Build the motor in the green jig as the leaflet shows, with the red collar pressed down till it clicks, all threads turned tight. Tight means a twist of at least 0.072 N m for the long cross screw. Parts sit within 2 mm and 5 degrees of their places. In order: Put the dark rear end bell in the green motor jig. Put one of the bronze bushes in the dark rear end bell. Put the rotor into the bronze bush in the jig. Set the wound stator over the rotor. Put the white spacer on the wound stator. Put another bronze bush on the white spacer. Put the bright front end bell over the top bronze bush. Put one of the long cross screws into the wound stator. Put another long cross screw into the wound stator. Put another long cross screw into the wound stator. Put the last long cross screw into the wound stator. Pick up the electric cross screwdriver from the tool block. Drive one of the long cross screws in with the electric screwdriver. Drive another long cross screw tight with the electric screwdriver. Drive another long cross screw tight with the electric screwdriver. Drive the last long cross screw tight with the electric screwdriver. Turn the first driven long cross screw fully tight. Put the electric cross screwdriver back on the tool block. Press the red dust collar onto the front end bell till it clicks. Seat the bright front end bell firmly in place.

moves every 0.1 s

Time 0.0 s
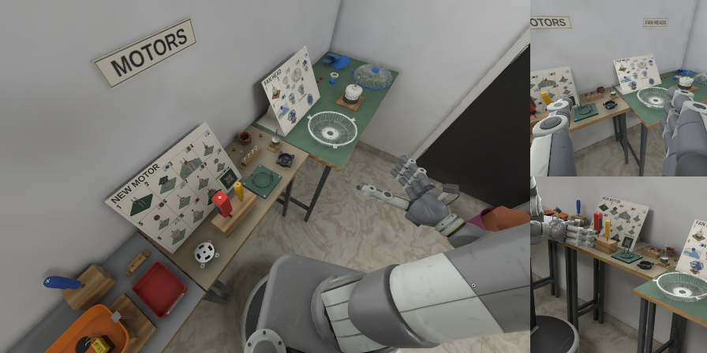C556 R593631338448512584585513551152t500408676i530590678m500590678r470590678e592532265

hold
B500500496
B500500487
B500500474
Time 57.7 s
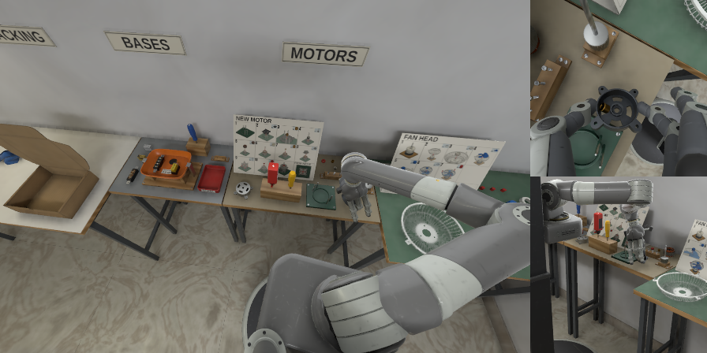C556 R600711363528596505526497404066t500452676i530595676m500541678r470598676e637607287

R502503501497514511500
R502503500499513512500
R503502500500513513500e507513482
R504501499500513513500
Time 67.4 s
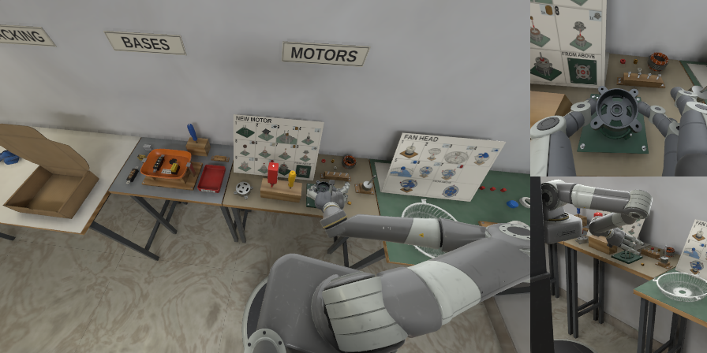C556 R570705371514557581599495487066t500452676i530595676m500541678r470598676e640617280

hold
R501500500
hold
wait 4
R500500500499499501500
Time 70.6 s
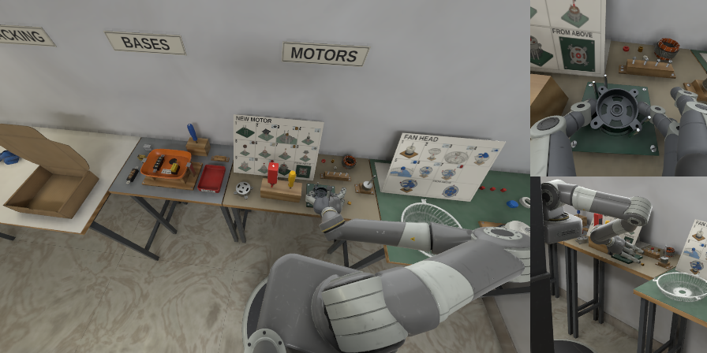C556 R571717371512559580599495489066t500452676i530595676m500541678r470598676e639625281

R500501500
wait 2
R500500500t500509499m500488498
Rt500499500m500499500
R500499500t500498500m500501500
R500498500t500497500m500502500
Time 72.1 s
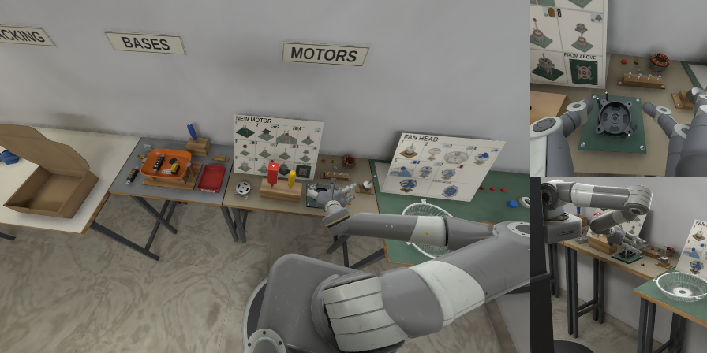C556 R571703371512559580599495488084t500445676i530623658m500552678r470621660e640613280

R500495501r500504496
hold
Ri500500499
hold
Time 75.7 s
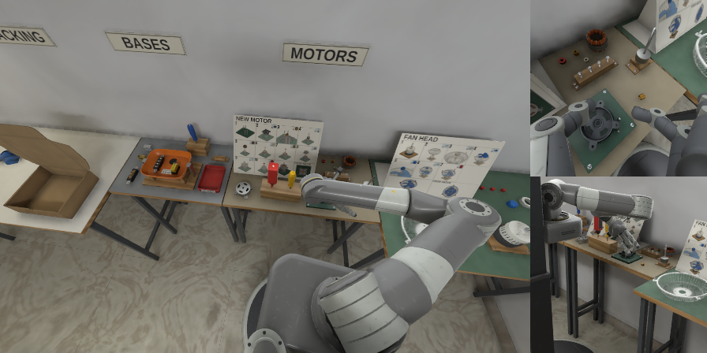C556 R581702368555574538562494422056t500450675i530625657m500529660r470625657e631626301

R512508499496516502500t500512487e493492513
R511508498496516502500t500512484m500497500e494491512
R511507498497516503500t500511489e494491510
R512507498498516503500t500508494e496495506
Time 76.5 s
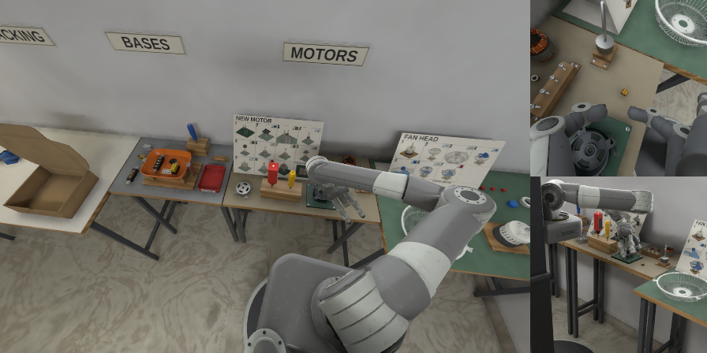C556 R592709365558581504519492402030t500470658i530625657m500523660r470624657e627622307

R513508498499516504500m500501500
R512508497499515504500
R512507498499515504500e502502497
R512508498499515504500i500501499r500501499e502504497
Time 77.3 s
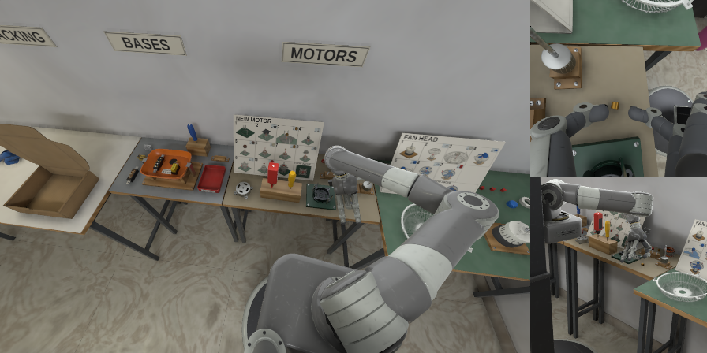C556 R602716363543587477474488404029t500473658i530623658m500525660r470623658e629623304

R507504499500508502500
R504502499500505501500
R501501500
hold
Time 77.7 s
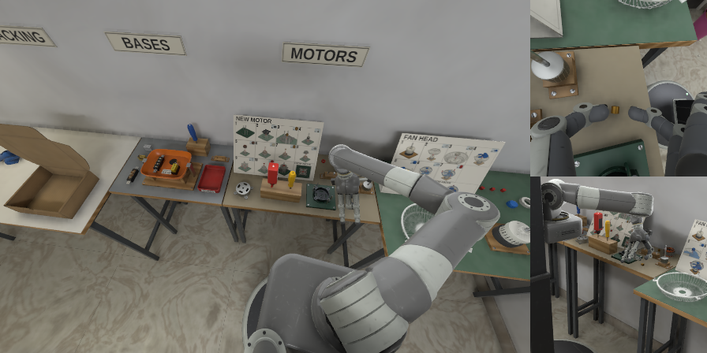C556 R604717362541588474468488406029t500473658i530623658m500525660r470623659e629624304

R500500500
hold
hold
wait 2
R500502500500501500500
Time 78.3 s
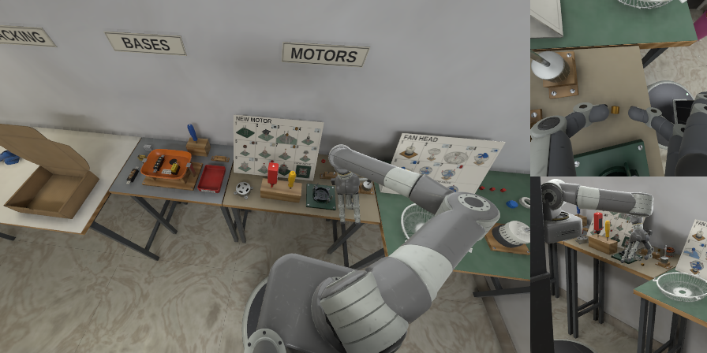C556 R604717362541588475468488406029t500473658i530623658m500525660r470623659e629624304

R500504500
R499507500500502500500
R499510499500502500500
R499511499500502500500e499510500
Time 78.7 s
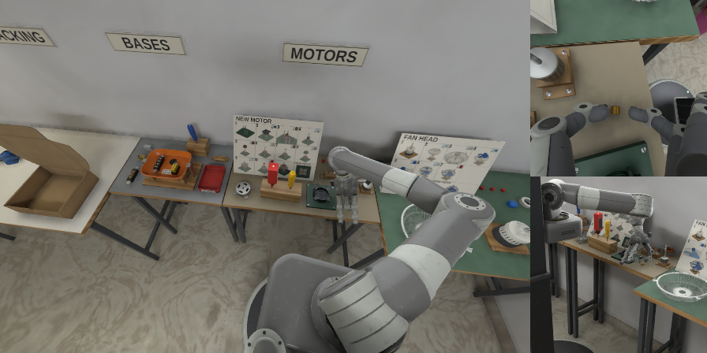C556 R604721362540588473465488407029t500473658i530623658m500525660r470623659e629625304

R500510500500502500500
R501508501
R500506500
R499504500
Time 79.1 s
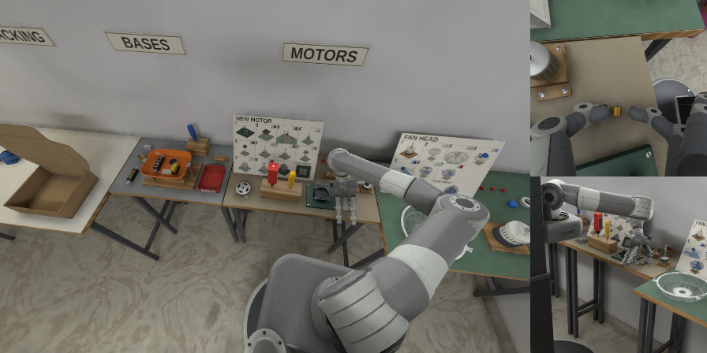C556 R604724362540588473464488408029t500473658i530623658m500525660r470623659e628628305

R500502500
R500501500
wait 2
Rt500504500m500495500r500502498
hold
Rm500495500
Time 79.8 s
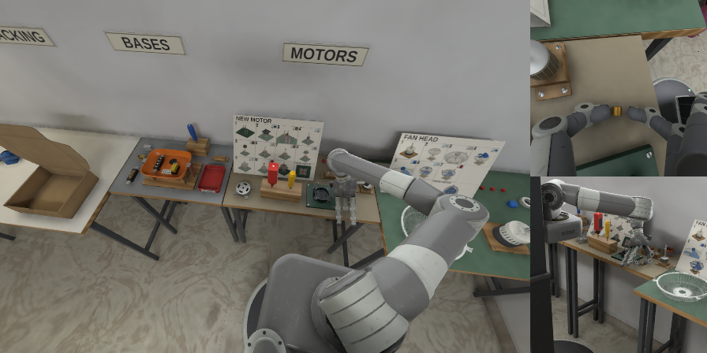C556 R603725362540588473464488408023t500476657i530623658m500522660r470622659e628629305

Rt500503501m500495500
Rm500495500
Rt500503500m500495500
Rt500504500m500495500
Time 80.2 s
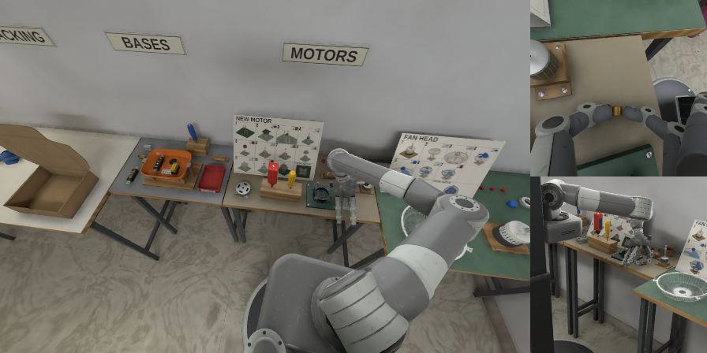C556 R603724362540588473464488408015t500478658i530623658m500516660r470622660e628629305

Rt500504500m500495500
Rt500504500m500495500
Rt500500499i500501499m500499499
Rt500501498i500498501m500496497r500499500
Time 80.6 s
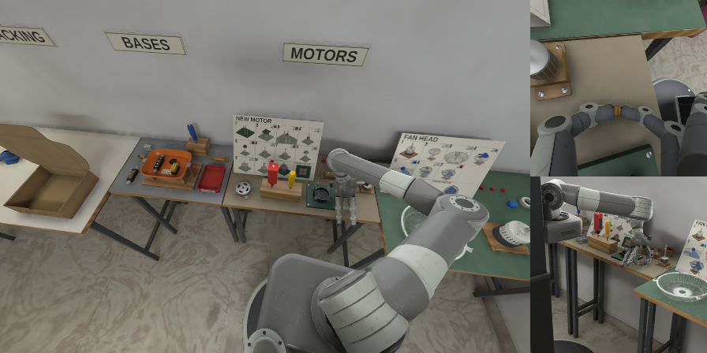C556 R603724362540588473464488408009t500481658i530623658m500513661r470622660e628629305

Ri500494505r500496504
Rt500502499i500494505m500496498r500495504
Rm500497500
Ri500501499
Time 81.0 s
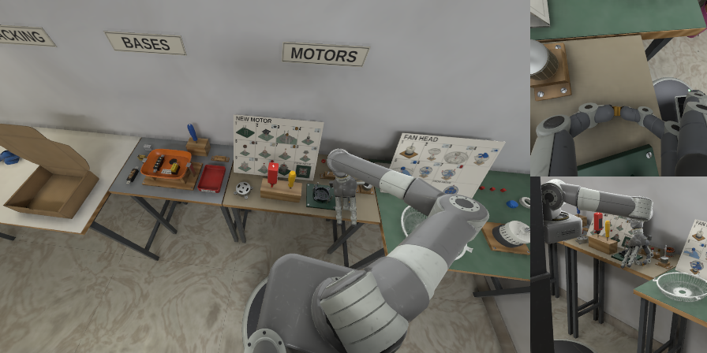C556 R603725362540588473464488408009t500481657i530615666m500513660r470616664e628629305

Rr500498501
Rm500497499
Rm500497498r500497502
Ri500503498m500496498r500495503e499493503
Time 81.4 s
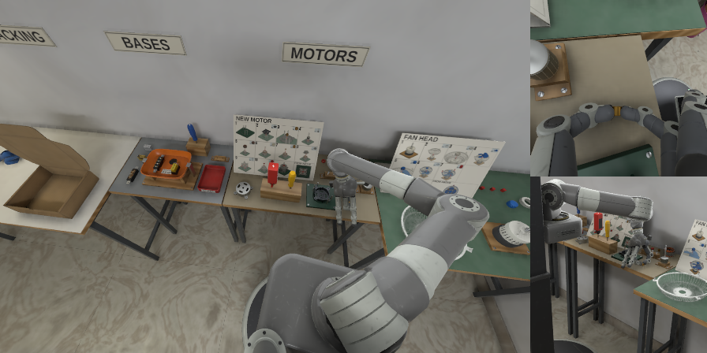C556 R603724362540588473464488408009t500481657i530613667m500513660r470614666e628629305

Ri500502498r500494504e498484506
Rm500497499r500495503e497483507
R500499500t500501500i500501499r500498501e498483505
R500498500i500497502r500501500e498487504
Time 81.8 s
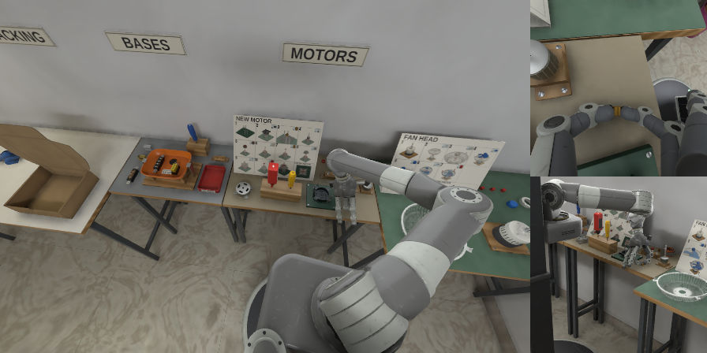C556 R604724362540588473464488408009t500481657i530614665m500513660r470608669e627621308

R500495500r500502499e499490502
R500491500501500501500
R500490499501501504500t500502499i500498501
R500490500502501507500r500501499
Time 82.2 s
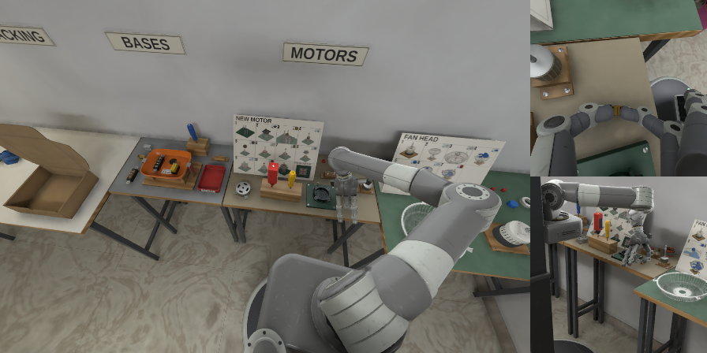C556 R603721362537589473464488408008t500481658i530611668m500512660r470609669e628617307

R500494500502501510500
R500497500503502513500e515511474
R499499500504502516500
R500500500505502517500
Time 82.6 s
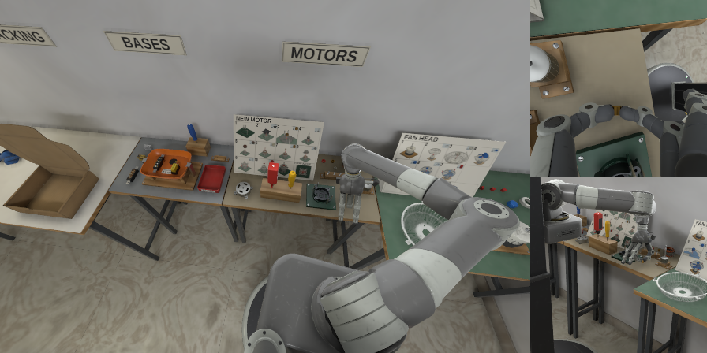C556 R603719362519595477464485408008t500481658i530610668m500512660r470610668e634621296

R500500500505502517500e513522467
R499500500504502517500
R499500500504502517500e507525472
R500501500505502517500
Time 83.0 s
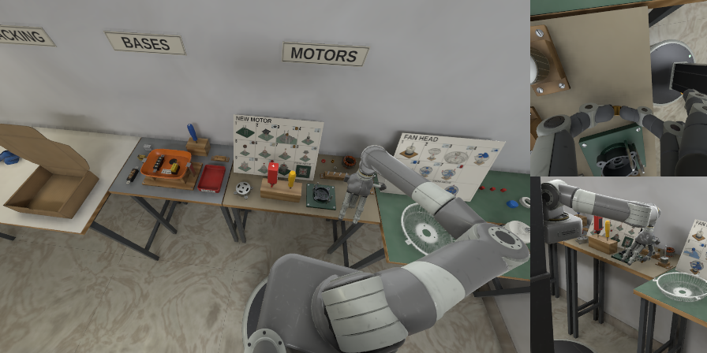C556 R602719363493598483465482408008t500481658i530610668m500512660r470610668e638631283

R500501499505502517500
R500501500505503517500
R499501501505503517500e499526478
R499501500504502517500
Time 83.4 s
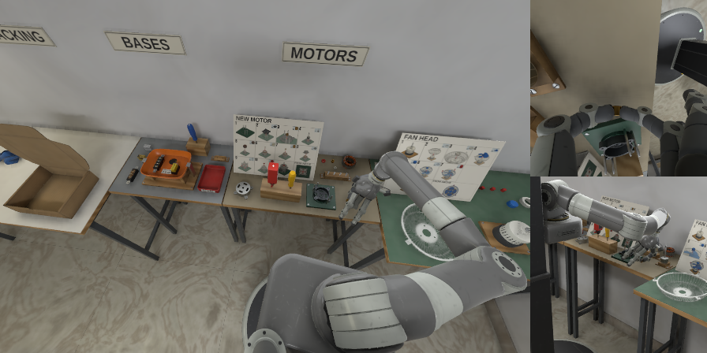C556 R601720363467594491467480408008t500481658i530610668m500512660r470610668e639641272

R499502500504502517500
R499502500505502517500e494526485
R499502500504502515500
R499503499503502513500
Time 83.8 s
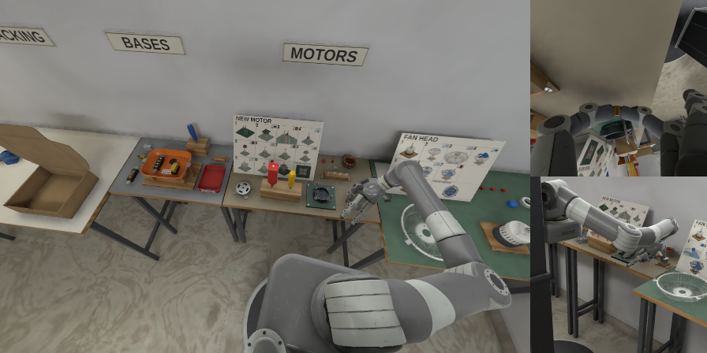C556 R600720363445583498470478407008t500481658i530610668m500512660r470610668e637651266

R499503500503501510500e499505495
R500502500502501507500
R501501500
R500502499500500501500e501498500
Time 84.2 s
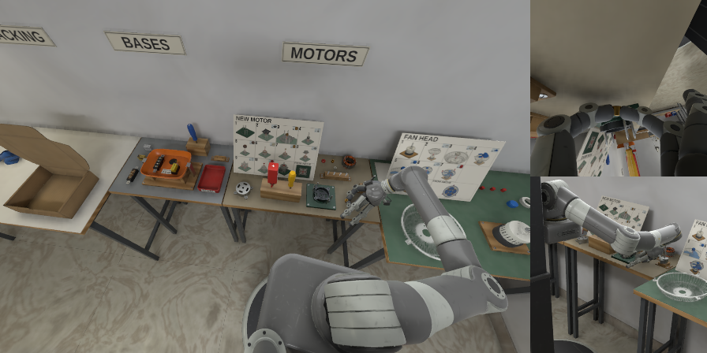C556 R600721363436577502471477407008t500481658i530610668m500512660r470610668e636653265

R499503500
R500503500
R500503500
R500504500e501497500
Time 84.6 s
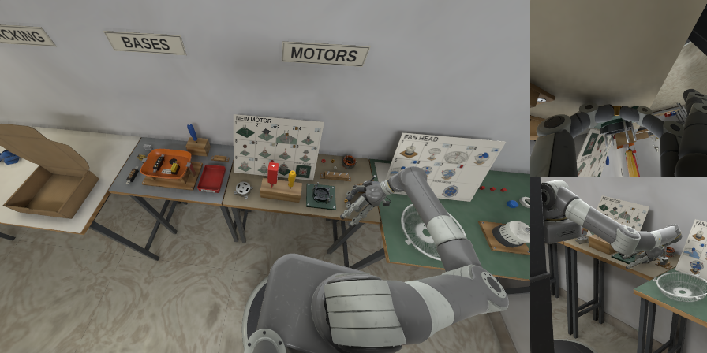C556 R600722363436577501471477407008t500481658i530610668m500512660r470610668e636653265

R499504500e501496501
R500502500
R500501500
hold
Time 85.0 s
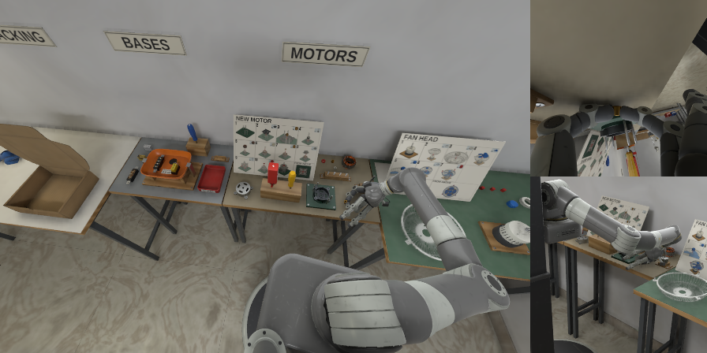C556 R599724363436577501471477407008t500481658i530610668m500512660r470610668e637652265

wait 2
Rt500501500m500499500
Rt500501500m500499500
Rt500498500m500502500
Rt500497500m500503500
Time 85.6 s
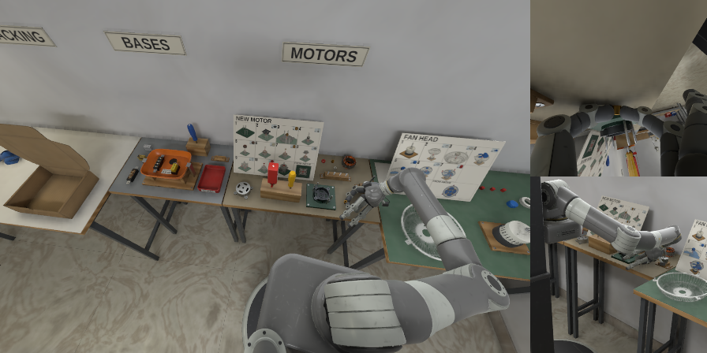C556 R599724363436577502471477407009t500480658i530610668m500512660r470610668e637652265

Rt500494500i500501499m500506500r500501499
Rt500489500i500507495m500513500r500507495
Rt500489500i500511492m500512500r500511492
Rt500490501i500510492r500510493
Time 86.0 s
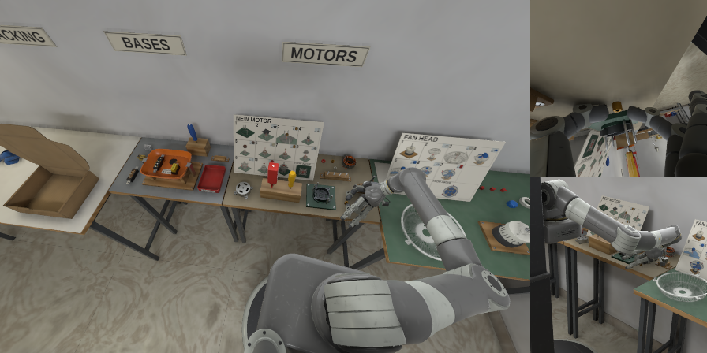C556 R599724363436577502471477407027t500473657i530616664m500523660r470616664e637652265

Rt500492501i500507494r500507494
Rt500493502i500505496r500504497
Rr500502498
Rr500505496
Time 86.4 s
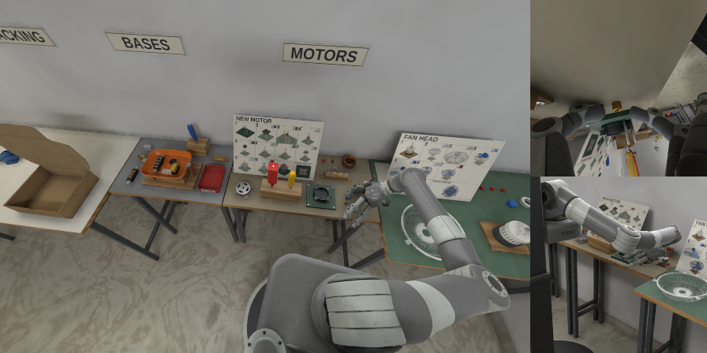C556 R600723363436577502471478407036t500467657i530625657m500527660r470622659e637652265

R500501500t500497502
R500500500r500502498
R500496500t500498502
R499490500t500499502
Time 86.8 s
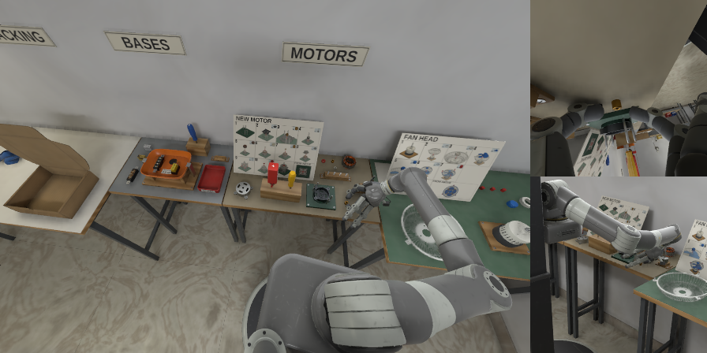C556 R599722363436577502471478407038t500465659i530625657m500527660r470625657e637651265

R499484500t500504500
R500480500t500506499
R500481500e503491499
R500486500
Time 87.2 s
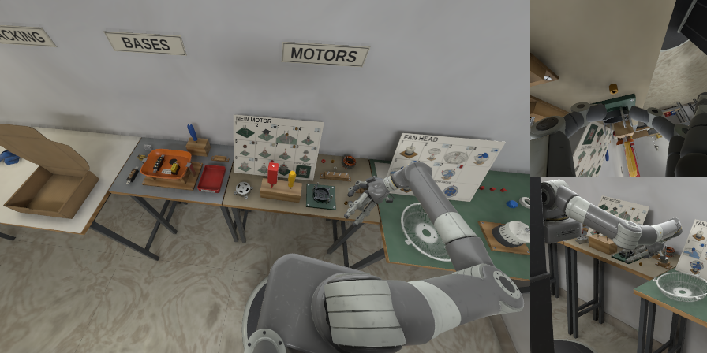C556 R599714363436577502471478407034t500470658i530625657m500527660r470625657e639647264

R500492500
hold
hold
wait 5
Rt500498503m500503503
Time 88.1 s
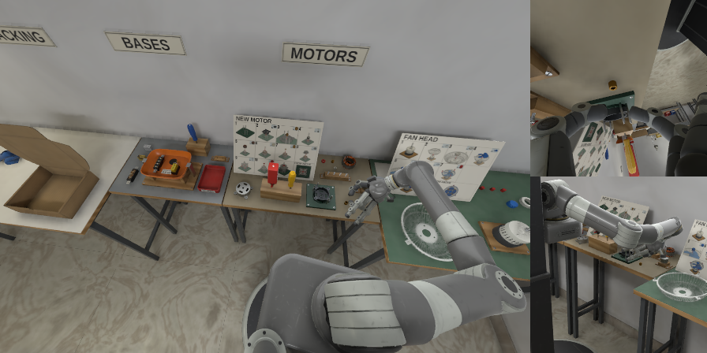C556 R599713363436577502471477407033t500470658i530625657m500527660r470625657e639646264

Rt500485513m500516513
Rt500462520m500539519
Rt500448515m500548515
Rt500455505m500541505
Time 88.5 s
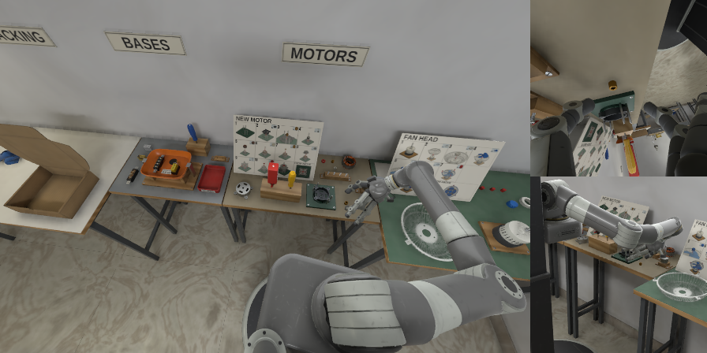C556 R599713363436577502471477407103t500437678i530625657m500563680r470625657e639646264

Rt500472498m500525499
Rt500486497m500514498
hold
Rt500497499
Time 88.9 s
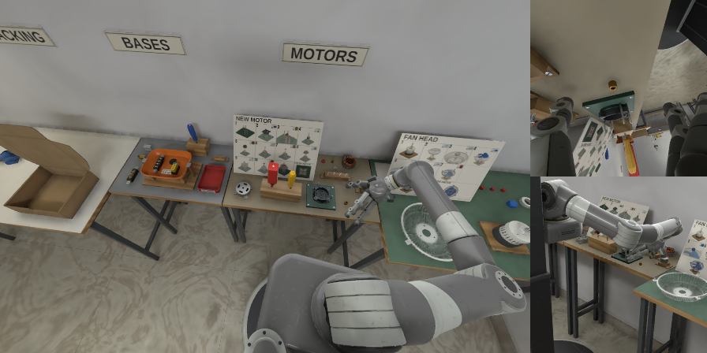C556 R599713363436577502471477407152t500409676i530625657m500590679r470625657e639646264

R500499500500499500500t500507500m500491500
R500499500501498499500t500511500m500488500
R500499501502496498500t500511499m500490499
R500499501503493497500t500509499m500491499
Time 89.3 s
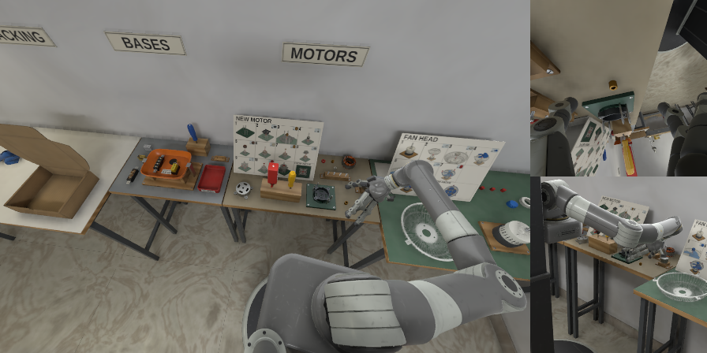C556 R599713363437577501474479406137t500418676i530625657m500579679r470625657e639645265

R500500501503490496500t500507499m500490499
R500500500504488495500t500507500m500489500
R500499500504487495500t500507500m500488500e499498510
R499498500504487495500t500507500m500488500
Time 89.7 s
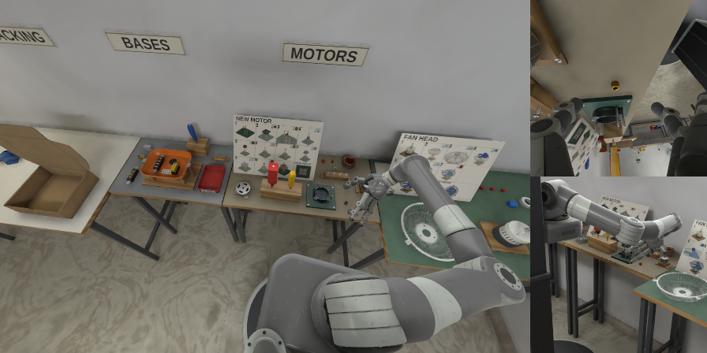C556 R600712363443582494490486402116t500427676i530625657m500566678r470625657e639644269

R499499501504487495500t500507500m500488500
R499499501504487495500t500508500m500488500
R499499500504487495500t500508500m500488500e499499508
R500499500504487495500t500509500m500488500
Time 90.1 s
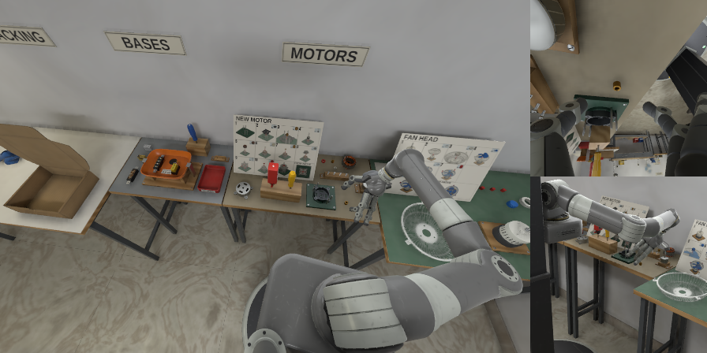C556 R600712363451586489509492401093t500435676i530625657m500551678r470625657e639642272

R500499501504487495500t500509500m500488500
R499499501504487495500t500510500m500488500
R499499500505487495500t500510500m500488500
R500499500505487495500t500509500m500488500e499501503
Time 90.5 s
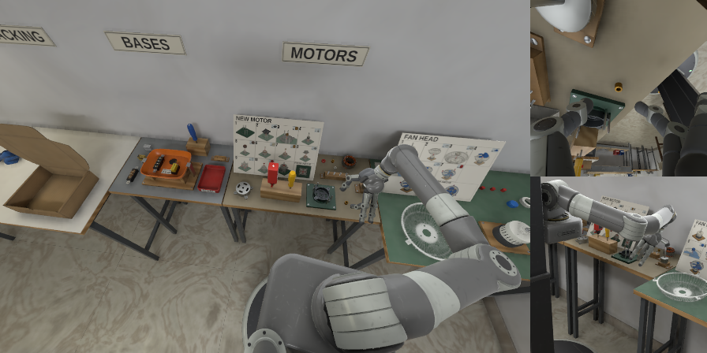C556 R600711363460591486529498404068t500446676i530625657m500537678r470625657e638641275

R500499500504487495500t500511500m500488500
R498499500504487495500t500512500m500495500
R499499500504487494500t500512500m500495500e499501502
R499499500504488495500t500512500m500496500
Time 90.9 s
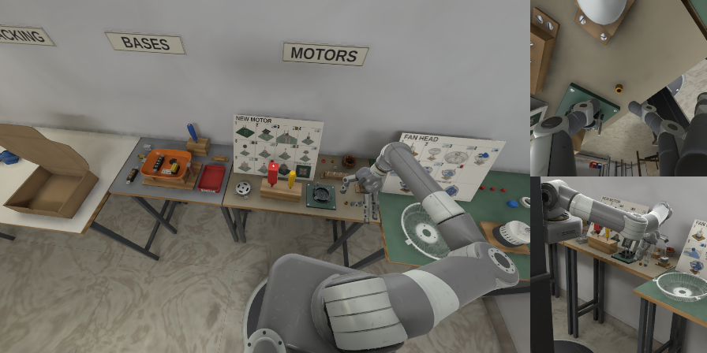C556 R600711363470594485548501412046t500458676i530625657m500527678r470625657e638641277

R499499500504488495500t500513500
R500499500505487495500t500513500
R500499500505487495500t500503499i500499501m500495499r500498501e499504500
R500499500504487495500t500503500i500500499m500500499r500499500
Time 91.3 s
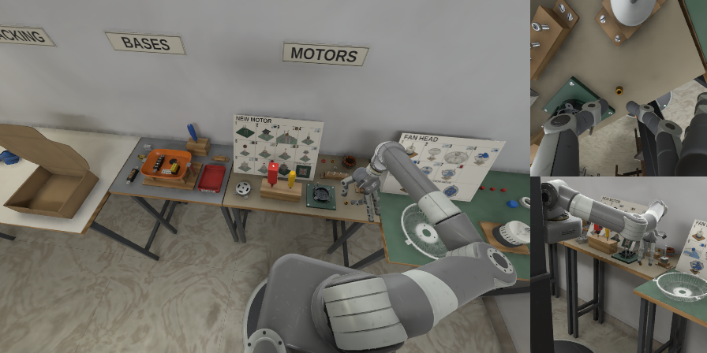C556 R600711364480597487564503423029t500471676i530625657m500523678r470624657e638642277

R499499500504487495500t500503499i500499500m500498499
R499499499504487495500t500506499i500496504m500495499r500498502e499505498
R500500499504487495500t500501500i500501499m500500501r500501500
R500500500504487495500t500503499i500498502m500497499r500499501
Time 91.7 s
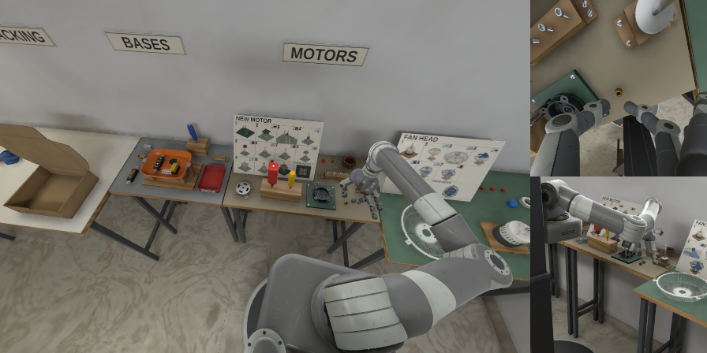C556 R600711363490599490579501438022t500474675i530623658m500519677r470623658e637644276

R499499500504487495500t500501500i500502498m500504501r500502499
R499499499505488495500i500503497e499507495
R499499499505488495500i500505496m500504501
R500499499504489496500i500505496
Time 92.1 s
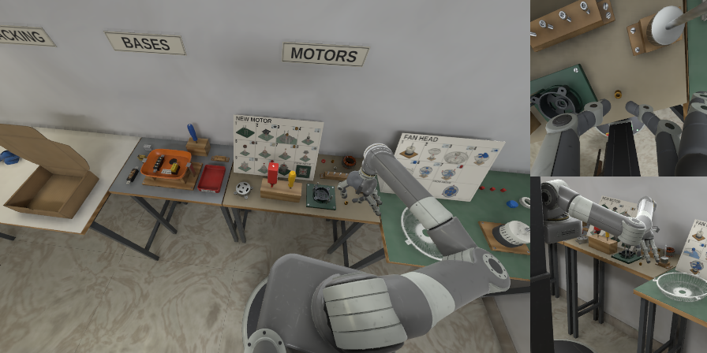C556 R600710363499600496589499455025t500475675i530621660m500522678r470625657e637646275

R500500500502492497500e499506497
R500500500501495498500i500501499
R499500500501497498500i500501499
hold
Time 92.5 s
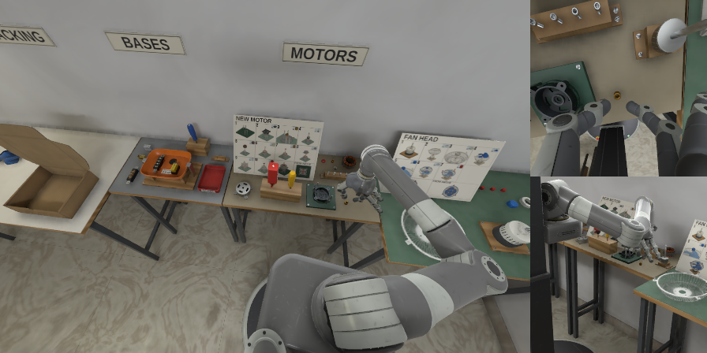C556 R600710363503600499593496463025t500475675i530623659m500523678r470625657e637647274

Ri500502498
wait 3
Ri500503497
hold
hold
R500503500
R500508500
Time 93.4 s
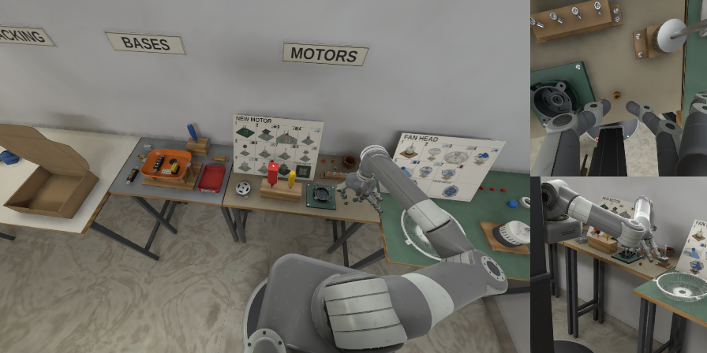C556 R600711363504600499593496463025t500475675i530622659m500523678r470625657e637648274

R500513500500500501500
R500516500
R499517500e500501499
R500515501e500500500
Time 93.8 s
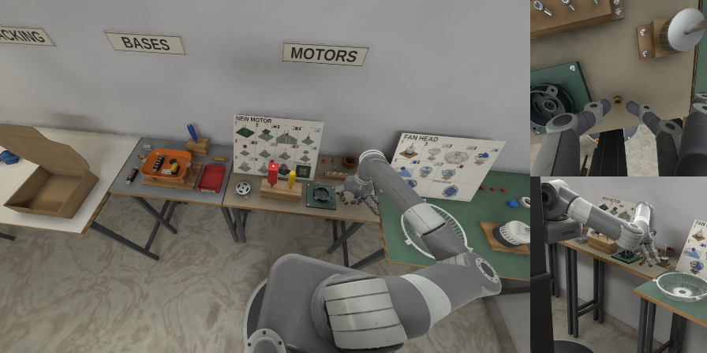C556 R600717363503600499593497463025t500475675i530622659m500523678r470625657e636650273

R500510500e499503499
R500505500
hold
hold
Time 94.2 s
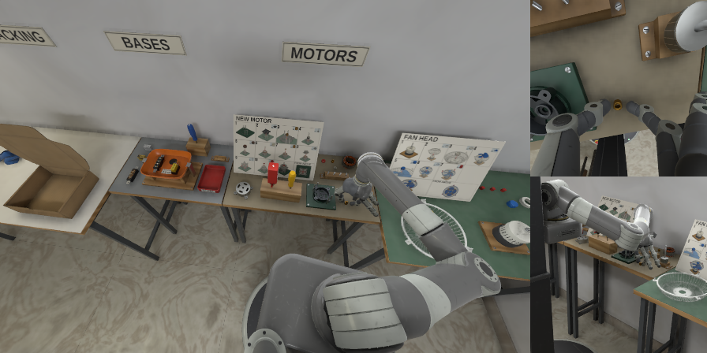C556 R600720363503600499593497463025t500475675i530622659m500523678r470625657e635651273

hold
hold
R500501500
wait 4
R500501500
hold
Rt500499501
hold
hold
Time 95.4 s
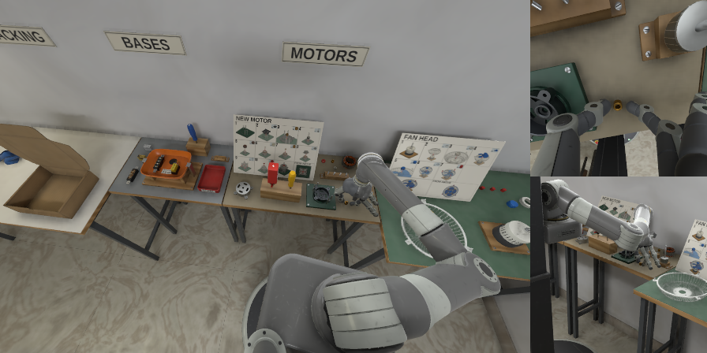C556 R600721364503600499593497463025t500475676i530622659m500523678r470625657e635651273

Rt500504500i500502498m500495500
Rt500505500
Rm500495500
Rt500505500i500503497m500495500
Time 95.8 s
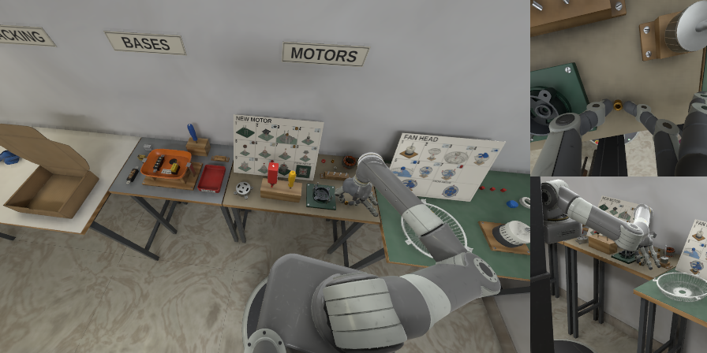C556 R600721364503600499593497463017t500478676i530621660m500518678r470625657e635651273

Rt500505500m500495500
Rt500505500m500495500
Rt500501500m500499500
Rt500503498i500502498m500494497r500497502
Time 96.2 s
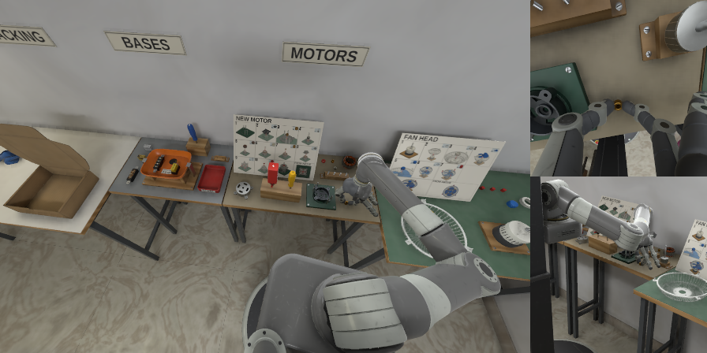C556 R600720364503600499593497463012t500480676i530621661m500516679r470625657e635651273

Rt500504498i500498502m500492497r500493506
Rt500506498i500495504m500492497r500493506
Ri500494504r500492506
Ri500495504r500492506
